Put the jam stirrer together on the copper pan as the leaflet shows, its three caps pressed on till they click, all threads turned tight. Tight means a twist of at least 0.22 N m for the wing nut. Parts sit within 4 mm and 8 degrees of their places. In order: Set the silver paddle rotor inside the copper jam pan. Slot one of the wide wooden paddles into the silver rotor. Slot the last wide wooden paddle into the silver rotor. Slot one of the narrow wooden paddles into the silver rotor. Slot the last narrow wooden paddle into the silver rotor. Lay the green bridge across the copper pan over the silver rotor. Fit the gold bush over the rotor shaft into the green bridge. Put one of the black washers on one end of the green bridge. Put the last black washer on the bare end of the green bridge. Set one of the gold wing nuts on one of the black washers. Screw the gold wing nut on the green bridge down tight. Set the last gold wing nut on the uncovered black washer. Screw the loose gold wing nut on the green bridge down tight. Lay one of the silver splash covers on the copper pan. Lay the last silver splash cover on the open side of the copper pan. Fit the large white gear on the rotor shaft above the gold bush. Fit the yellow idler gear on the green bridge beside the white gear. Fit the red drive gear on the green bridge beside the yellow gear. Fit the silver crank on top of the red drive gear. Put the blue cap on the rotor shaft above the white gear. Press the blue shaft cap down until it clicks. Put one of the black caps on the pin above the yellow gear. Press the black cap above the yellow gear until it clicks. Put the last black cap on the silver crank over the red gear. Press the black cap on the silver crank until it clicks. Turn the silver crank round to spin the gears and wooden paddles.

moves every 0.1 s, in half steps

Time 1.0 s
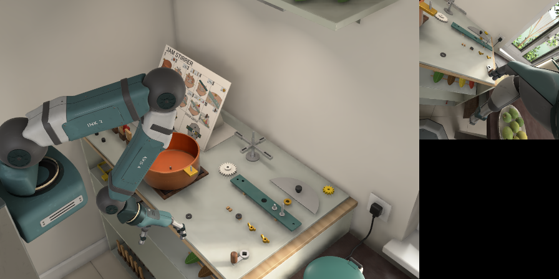C540 R456778471500600500598500520096t515488623i523605624m506606625e471647471

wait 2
Ri501500500
Ri502500500m501500500
Rm502500500
Rm502500500
hold
Ri501500500
hold
Rt500501500i501499500m500499500
R502500508498496508500t500511501i500485501m500488500
R504500522495492522500i500485501
R520490540493486530500t500515501i500487500m500488500
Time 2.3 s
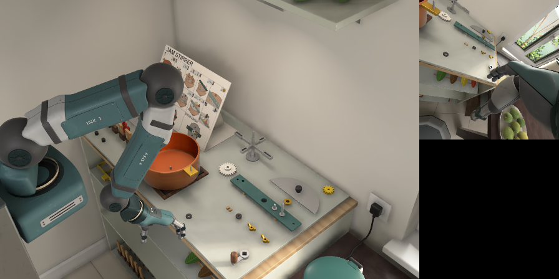C540 R456778473493600499597507522084t515496624i524594626m506597625e469643473

R536476555492482532500t500513500i500489500m500488500
R554458565492482528500t500513500i500488500m500488500
R563446570493484521500t500513500i500487500m500488500
R565438569495486513500t500512500i500488500m500488500
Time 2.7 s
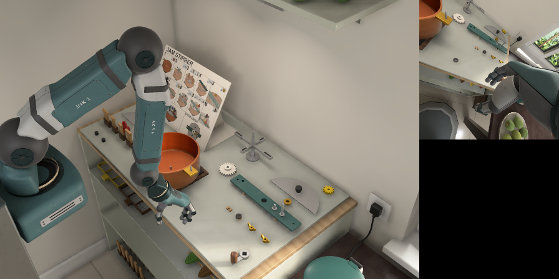C540 R465770485475596491591526533056t515511624i524580625m506584625e458624479

R564434568498488508500t500510500i500493500m500488500
R559430568498488504500t500509500i500495500m500490500
R557428567499490502500t500502500i500496500m500495500
R555426563501490498500t500503500i500497500m500497500
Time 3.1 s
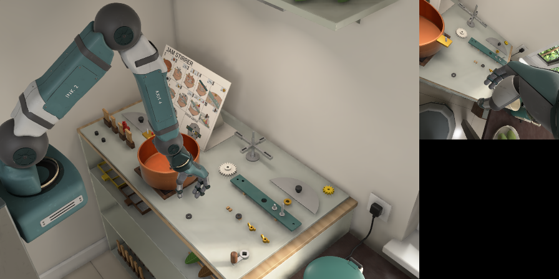C540 R478756498473595487587530540035t515522624i524572625m506571625e448612481

R551422561502492496500m500498500
R549418562503492495500t501511498i499495499m500494498
R544416562503492495500t500504499i500498499m500498499
R541416560504492493500t499500500i500501500m500501500
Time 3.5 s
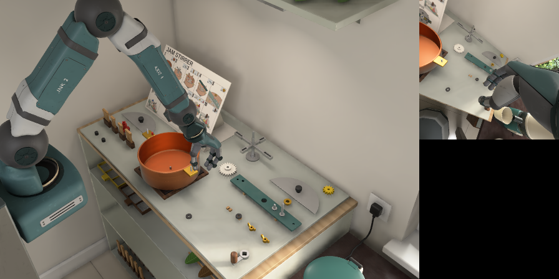C540 R488740511476596487585527546024t516528623i523567625m506567624e440605480

R539414559505492491500t499496501
R538412556505494491500
R535408557505494491500
R532408555507494490500
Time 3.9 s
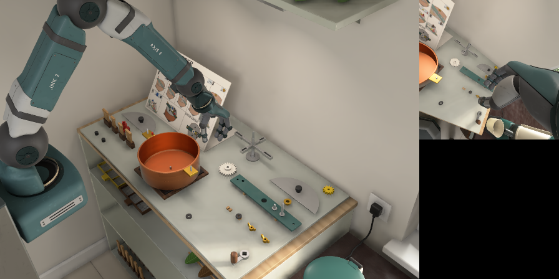C540 R495724521482598489584522550030t515524624i524570625m506570625e432599479

R528406553508494489500
R525408552508494489500
R522410548508494489500
R519420542508494489500
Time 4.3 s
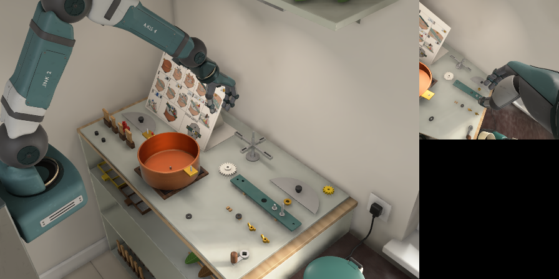C540 R502703533491599494583511555031t515524624i524570625m506570625e426595478

R515430535508496489500
R513436532507496490500
R510440528507496490500
R508456520
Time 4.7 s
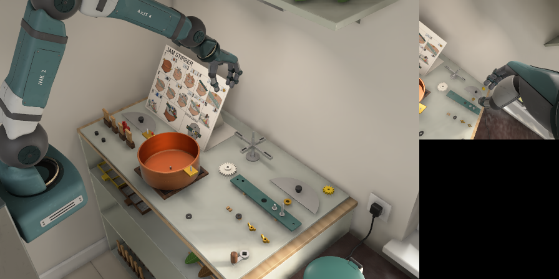C540 R505689540499600499582502558031t515524624i524570625m506570625e422593476

R503480511
R503496504501500498500
hold
hold
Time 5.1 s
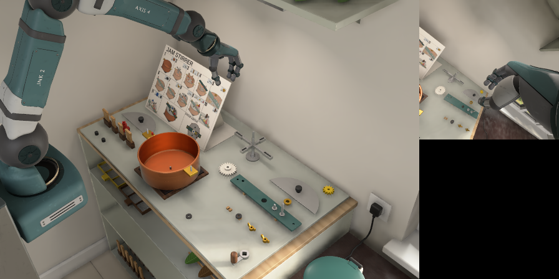C540 R506686541500600500581500558031t515524624i524570625m506570625e421592476

R498500499
R498502499
R500508500e500508500
R500516500e500516500
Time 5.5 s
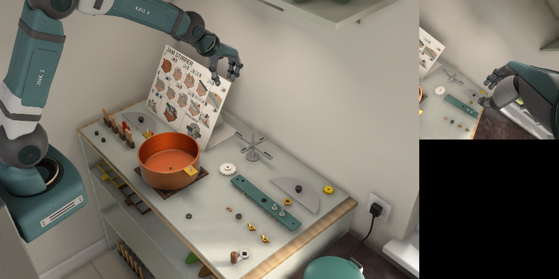C540 R506687541500600500581500558031t515524624i524570625m506570625e421593476

R500524500e500524500
R500530500e500530500
R500536500e500538500
R500544500e500544500
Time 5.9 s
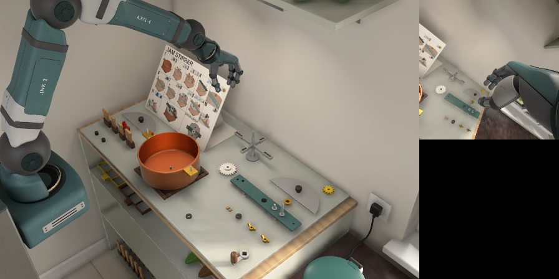C540 R506693541500600500581500558031t515524624i524570625m506570625e421599476

R500550500e502546501
R500554500e504546502
R500550500e504546502
R500546500e500544500
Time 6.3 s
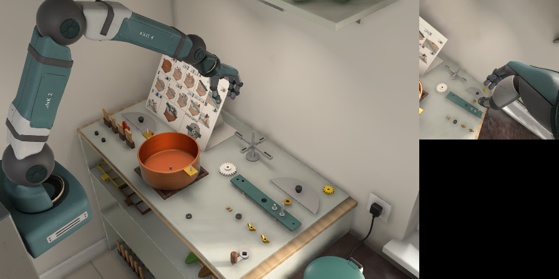C540 R506704541500600500581500558031t515524624i524570625m506570625e422608476

R500542500e500544500
R500542500e500544500
R500544500e500544500
R500544500e500544500
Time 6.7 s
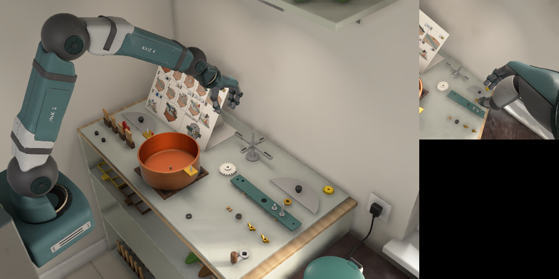C540 R506713541500600500581500558031t515524624i524570625m506570625e422617476

R500542500e500544500
R500544500e500544500
R500542500e500544500
R500546500e500544500
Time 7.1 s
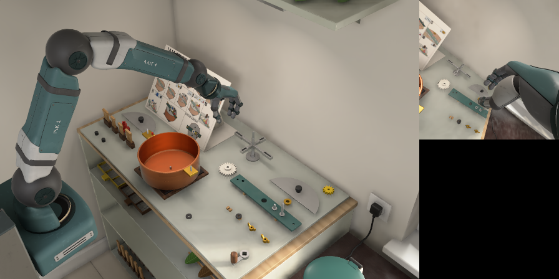C540 R506722541500600500581500558031t515524624i524570625m506570625e422626477

R500544500e500544500
R498544499e500544500
R500540500e498542499
R500540500e500542500
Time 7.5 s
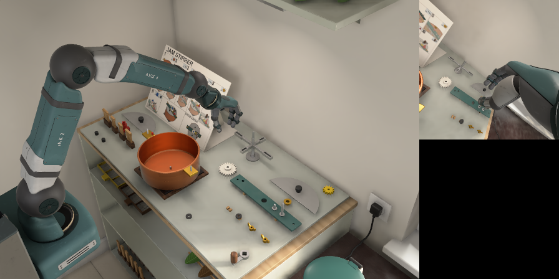C540 R506731541500600500581500558031t515524624i524570625m506570625e422635476

R500542500e500542500
R500546500e502544501
R500544500e500544500
R500542500e500544500
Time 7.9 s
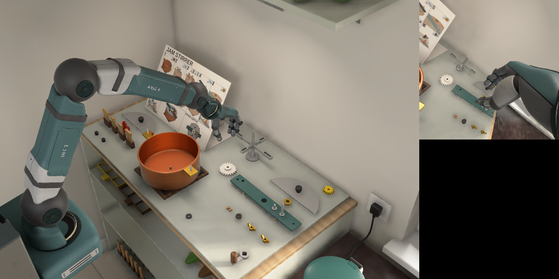C540 R506740541500600500581500558031t515524624i524570625m506570625e422644477

R500542500e500544500
R500544500e500544500
R500542500e500544500
R500542500e500544500
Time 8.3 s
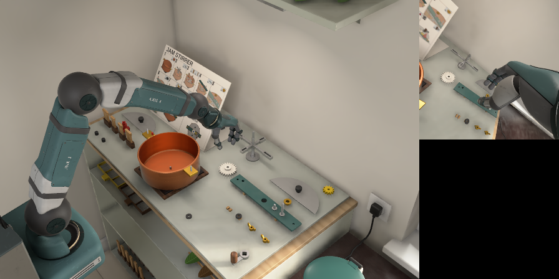C540 R506749541500600500581500558031t515524624i524570625m506570625e422653476

R501542498e500544500
R501546498e500544500
R500544500e500544500
R500546500e500544500
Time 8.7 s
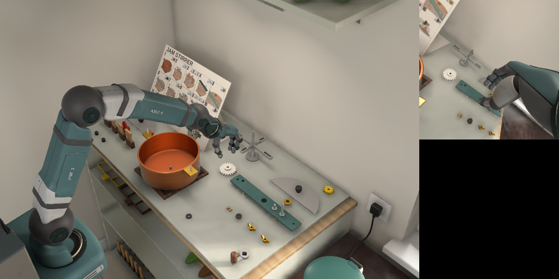C540 R506758541500600500581500558031t515524624i524570625m506570625e422662476

R500542500e500544500
R500542500e500544500
R500544500e500544500
R500544500e500544500
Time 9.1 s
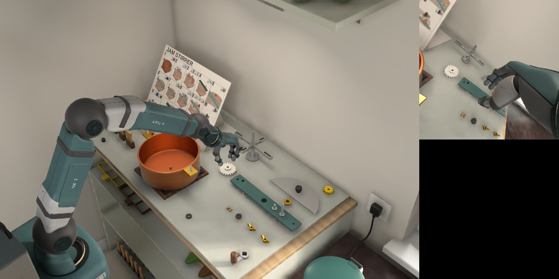C540 R506766541500600500581500558031t515524624i524570625m506570625e422671476

R500540500e498542499
R500530500e495540497
R498522499e496532498
R500514500e498520499
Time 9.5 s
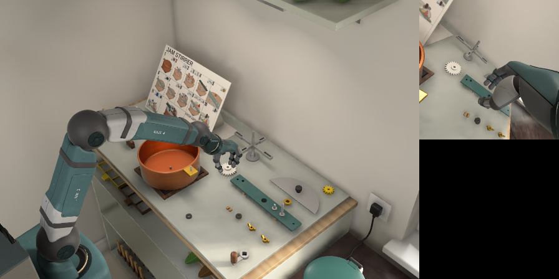C540 R506773541500600500581500558031t515524624i524570625m506570625e421679476

R500506500
R500504500
hold
hold
hold
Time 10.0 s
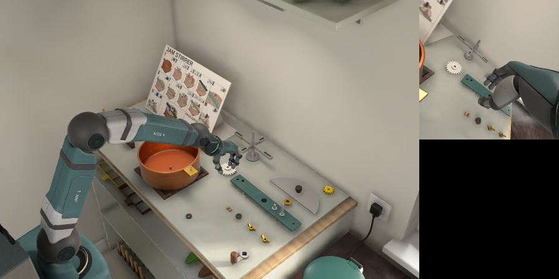C540 R506774541500600500581500558031t515524624i524570625m506570625e421680476

R533500527
R566500551
R585502566
R585502566500498500500
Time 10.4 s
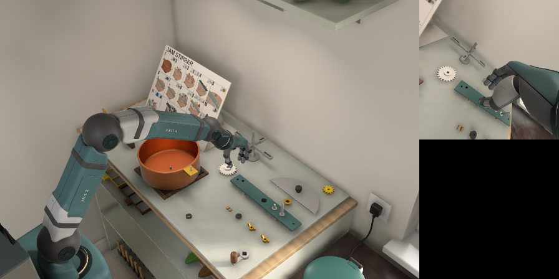C540 R514774548500600500581500558031t515524624i524570625m506570625e429686482

R583498565
R582500566
R582500566
R578500562
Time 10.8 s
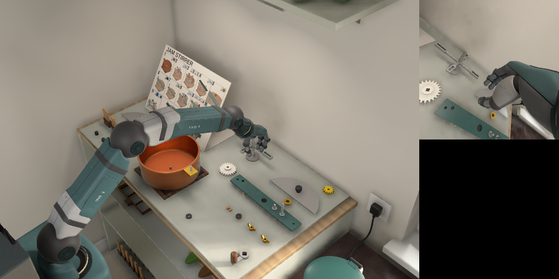C540 R533774563499600499581501559031t515524624i524570625m506570625e443702492

R550500538
R519500515
hold
hold
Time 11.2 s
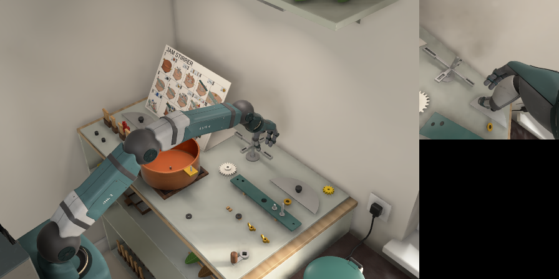C540 R540774568500600500581500559031t515524624i524570625m506570625e448710496

B501500501
B509500511
B521501528
R502502505 B533501543
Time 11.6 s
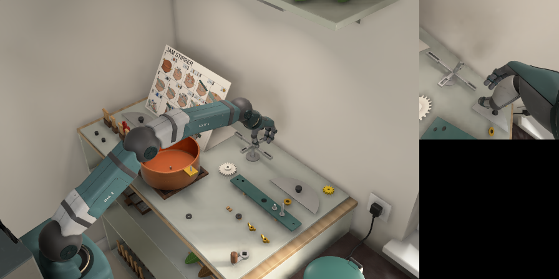C540 R538773575500600501579500561031t515524624i524570625m506570625e448710501

B535501545
R501500503 B527501534
R497498496 B513500518
R498496492
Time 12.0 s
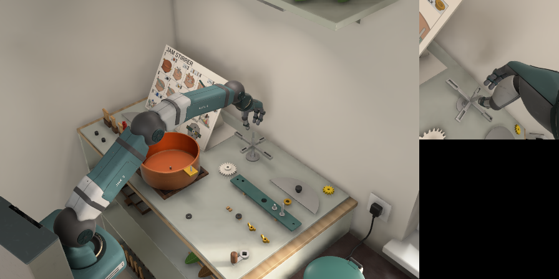C540 R531774600500600500572500569031t515524624i524570625m506570625e450710516

R501498494
hold
hold
hold
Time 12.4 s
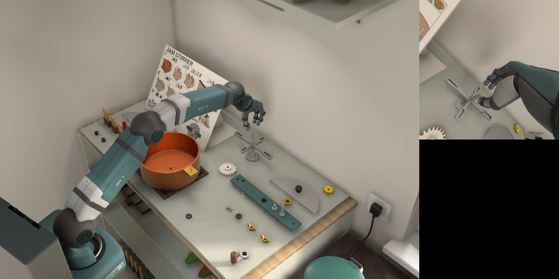C540 R532774598500600500573500569031t515524624i524570625m506570625e450710515

hold
hold
hold
R504526500
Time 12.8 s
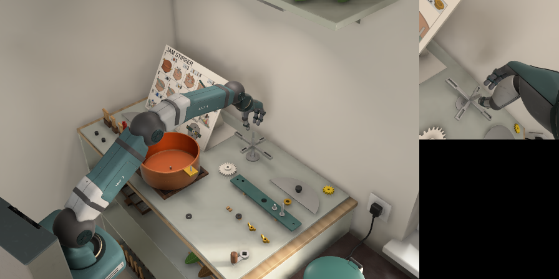C540 R532774598500600500573500569031t515524624i524570625m506570625e450710515

R510552498
R509568500
R504560500
R498552499
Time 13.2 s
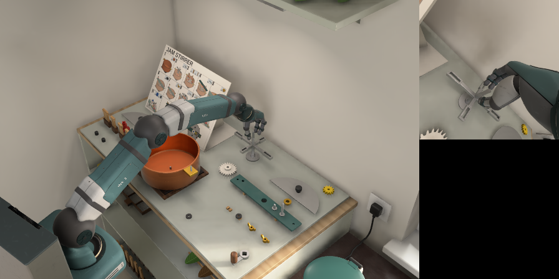C540 R533787598500600500573500569031t515524624i524570625m506570625e452714517

R501540498
R500524500
hold
hold
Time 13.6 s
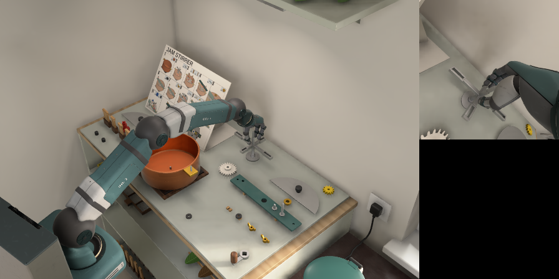C540 R533791598500600500573500569031t515524624i524570625m506570625e452716517

hold
Rt500506500i500496500m500495500
hold
Ri500495500
Rt500505500i500495500m500495500
